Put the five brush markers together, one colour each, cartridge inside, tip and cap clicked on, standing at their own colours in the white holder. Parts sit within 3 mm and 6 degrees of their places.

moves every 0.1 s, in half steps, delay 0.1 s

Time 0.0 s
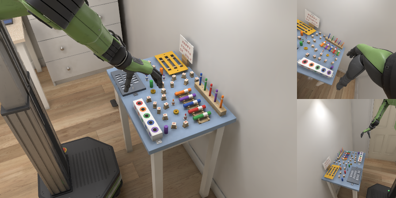C543 R487653432500600500595500533096t515488623i521606624m504606625r487607622e452550375

hold
B500500497
B500500489
B500500477
B500500465
R498500498 B500500454
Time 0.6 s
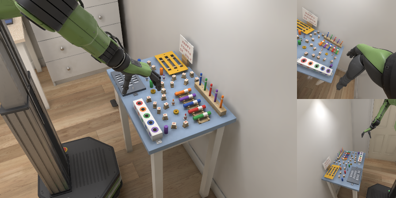C543 R485653427500600500596500529096t515488623i521606624m504606625r487607622e449550373

B500500444
R498500498 B500500436
B500500429
B500500424
B500500420
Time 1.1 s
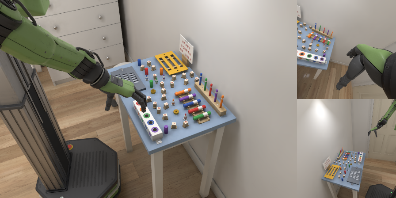C543 R472653403500600500600500507096t515488623i521606624m504606625r487607622e426550359

B500500417
B500500416
B500500417
B500500420
B500500424
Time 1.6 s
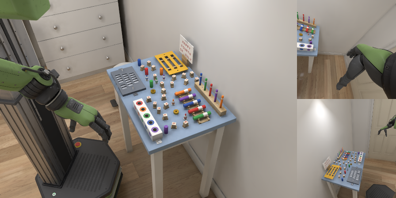C543 R446653377500600500598500478096t515488623i521606624m504606625r487607622e390550348

B500500430
B500500438
B500500447
B500500457
B500500467
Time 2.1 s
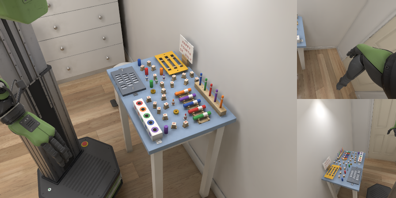C543 R421653363500600500590500457096t515488623i521606624m504606625r487607622e358550348

B500500479
B501500490
R504498502 B508500498
B522500501
B539500501
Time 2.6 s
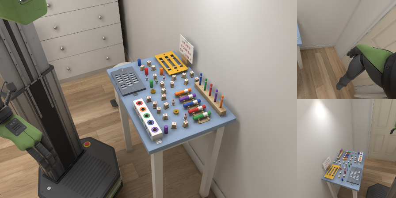C543 R416652360501600500588499452096t515488623i521606624m504606625r487607622e351550348

B550500501
R510506492 B554500501
B549500501
B538500501
B521500500
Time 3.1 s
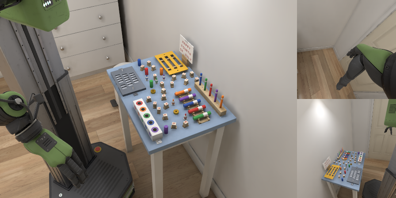C543 R440654348500600500588501452096t515488623i521606624m504606625r487607622e372550337

B507500501
B499500506
B498500513
B499500521
B500500528
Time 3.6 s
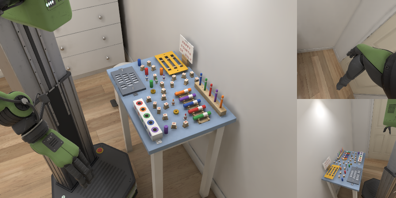C543 R443653348500600500589500454096t515488623i521606624m504606625r487607622e378550334

R508500498 B501500535
B501500541
B500500547
B500500552
B500500558
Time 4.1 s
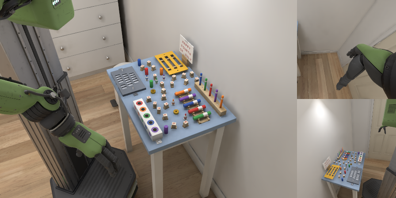C543 R458653354500600500594500465096t515488623i521606624m504606625r487607622e396549333

B500500563
B500500568
B500500572
B500500576
B500500580
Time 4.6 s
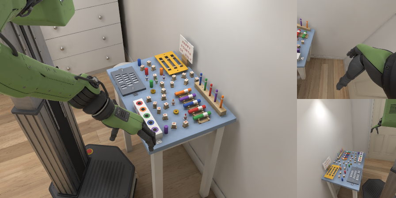C543 R484653373500600500600500490096t515488623i521606624m504606625r487607622e425549336

B500500583
B500500586
B500500588
R500498502 B500500589
B500500590
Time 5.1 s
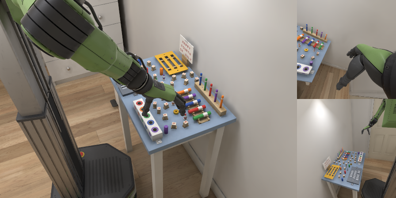C543 R506653403500600500598500520096t515488623i521606624m504606625r487607622e461549350

B500500591
R500500502 B500500591
B500500590
B500500589
B500500587
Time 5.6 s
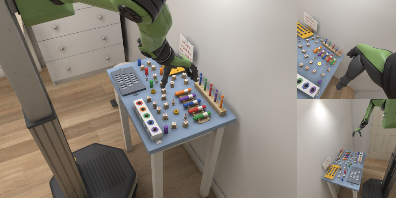C543 R520653441500600500586500550096t515488623i521606624m504606625r487607622e494549377

B500500585
B500500582
B500500578
B500500575
B500500571
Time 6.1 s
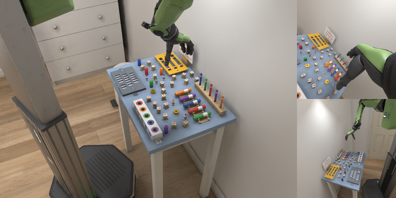C543 R521653478500600500568500573096t515488623i521606624m504606625r487607622e516549409

B500500566
B500500560
R498500498 B500500555
B500500550
B500500544
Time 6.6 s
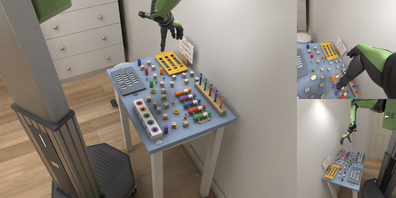C543 R515653504500600500550500586096t515488623i521606624m504606625r487607622e525549437

B500500537
B500500530
R500500500 B500500524
B500500517
R502500498 B500500511
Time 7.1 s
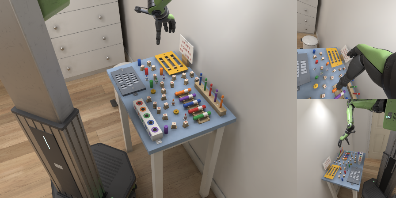C543 R509653518500600500540500592096t515488623i521606624m504606625r487607622e527549453

hold
R500500498
hold
hold
hold
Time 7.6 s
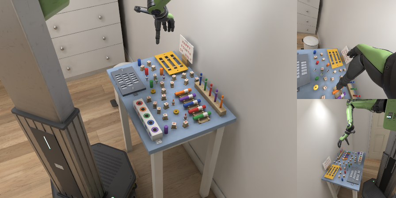C543 R508653519500600500539500592096t515488623i521606624m504606625r487607622e527550455

R500502500
R500512500e500512500
R500528500e500528500
R498544502e500540504
R498554502e500544506
R498560502e500546506
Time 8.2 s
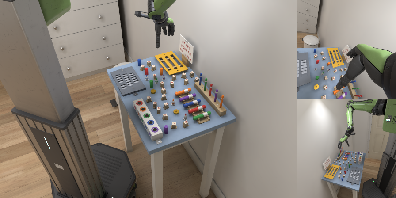C543 R509659519500600500539500592096t515488623i521606624m504606625r487607622e527555455

R498558502e500546504
R498552502e500546502
R498548504e500546500
R498540504e500548496
R498526502e500534494
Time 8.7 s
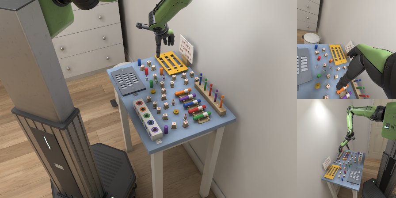C543 R509672519499600499539501592096t515488623i521606624m504606625r487607622e527567456

Re500516496
hold
hold
R500500500
hold
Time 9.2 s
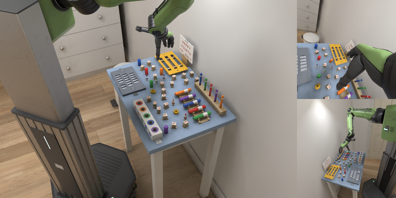C543 R508674519500600500539500592096t515488623i521606624m504606625r487607622e527571455

Rm500499500
Ri498500500m500485500r500492501
Ri496500500m500453485r500462496
Ri495500500m501445465r502437471
Rm502459453r502447450
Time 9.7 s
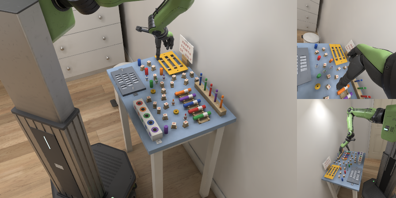C543 R508675519500600500539500592086t515488623i518605624m504572618r487580621e527571455

Ri498500500m502483465r503473454
Rm501495483r501496473
hold
Rr500501496
R511508486504514500500t500508501i500492501m500500499
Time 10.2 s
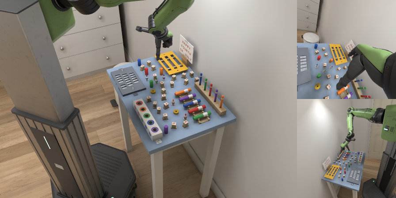C543 R508675519500600500539500592072t515488623i515605624m506543575r490540567e527571455

R532520463510538498500t500512501i500489501
R550530440514558499500t500513501i500487501
R557538430516568499500t500513500i500487500
R557542430514572497500t500513500i500486500
R555550438510578494500t500513500i500487500
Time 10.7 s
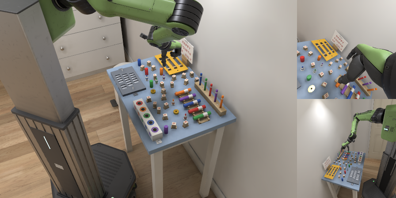C543 R519681508502599510573492568046t515505624i516587625m506544574r490540566e522589432

R554552444504582496500t500512500i500487500
R558558450498586498500t500510500i500488500
R564560453494590502500t500509500i500495500
R566562455490594504500t500504500i500498500
R568558455486594505500t501509498i501488497m500500499r500500498
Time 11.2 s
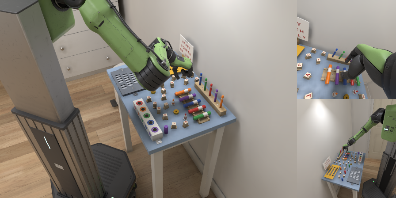C543 R534696494510599505600490500021t515521624i516571625m506543574r490540566e497629418

R566558457482594507500t500502500i499498500m500500501r500500499
R564556457482594507500t501510498i501491498m500500499r500500499
R558550456482586507500t499497501i499505502m500501500
R552542458484578505500t499498501i499504501m500500501r500500501
R546538458486568505500i499505501m500500501
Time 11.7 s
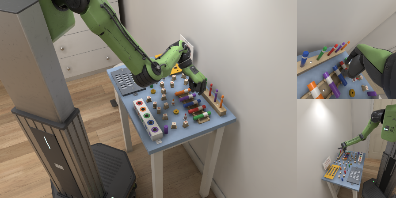C543 R548711483498599486571491430013t516527624i516566625m506544573r490540565e492648443

R540534458488560504500
R532532463492546502500
R515532479498524500500
R502530490502506500500
R498522494504500500500
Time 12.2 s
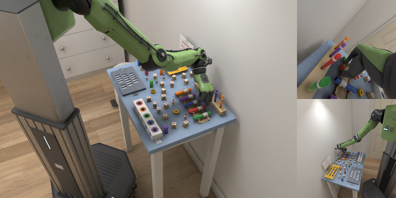C543 R555721476488598482539488409017t515525625i515569625m506544574r490540566e498647465

R500514498
R502508500
R502504500
hold
R500500500
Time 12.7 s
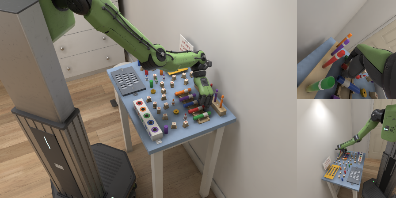C543 R556724476488598484539490409017t515525625i515569625m506544574r490540566e497647466

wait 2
R500506498500500500500t500507500i500495500
R502512496
R502510496t500507500i500495500
R500504498500500500500t500506500i500495500
Rt500505500i500495500
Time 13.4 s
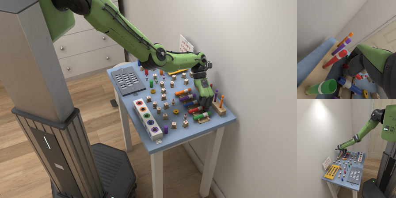C543 R556725475488598485539491409007t515532625i515564625m506543574r490540566e497647467

Rt500501500i500499500
R500500500t501506498i501494498m500500499r500500499
Rt501511496i502489496m500500497r500500497
Rt501515495i502486495
R500496502m500500497r500500497
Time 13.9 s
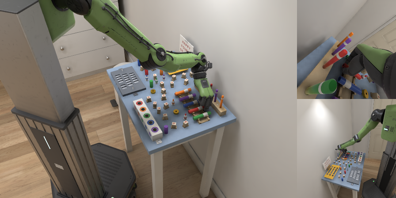C543 R556725475488598485539491409004t515534625i516561625m506544573r490540564e497647467

R500476504498496496500t501515495i502487496m500500497r500500497
R496456508496488494500m500500497
R483452519500474490500m500500497r500500497
R469460531510460488500
R458466536519446485500i502486495m500500497r500501497
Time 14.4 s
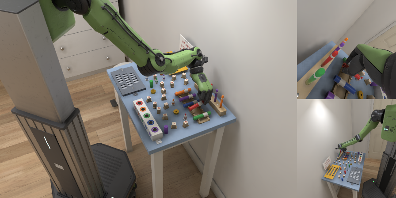C543 R554718478495599484550489414003t515534624i516562625m506544568r490540560e496648459

R454464538525438483500
R450466538533430481500m500500497r500501498
R446468540541424484500
R440474540544424490500m500501497r500501499
R440476540546426498500
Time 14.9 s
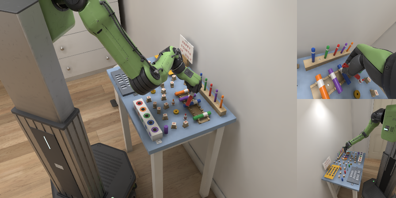C543 R544710486511599509586495449003t515534624i515562625m507544565r490542557e490643428

R445480536544430506500
R449480534539434514500
R451484532535438521500
R451484530533442527500
R447488524533446529500
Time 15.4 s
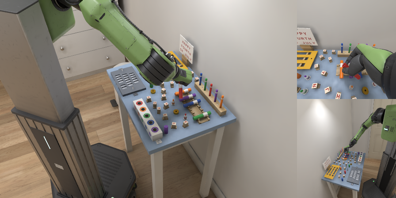C543 R527703497483588545598512513004t515534624i515562625m507545563r490542556e500618412

R443492514535450531500
R436496497541456530500
R427496481545460526500
R415496465549468522500
R408492450551476520500
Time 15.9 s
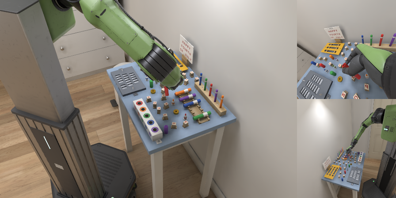C543 R509701497444561556580522556004t515534624i515562625m507545563r490542556e501613410

R402492440551484516500
R403490436550490512500
R406490438542498508500
R416492445534504507500
R444498462522506505500
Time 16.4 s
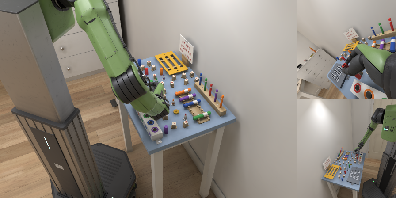C543 R487698483433530568572507569004t515534624i515562625m507545563r490542556e480625400

R475504483510506502500
R496506498
R502506502
R502504500498500500500
R500502500
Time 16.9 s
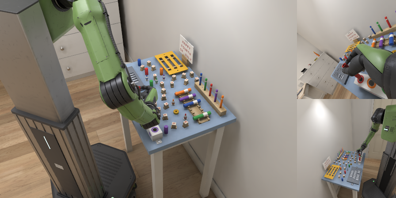C543 R480699478435522573575502566004t515534624i515562625m507545563r490542556e471629398

R500498500500502500500
hold
hold
hold
R498506500504504502500
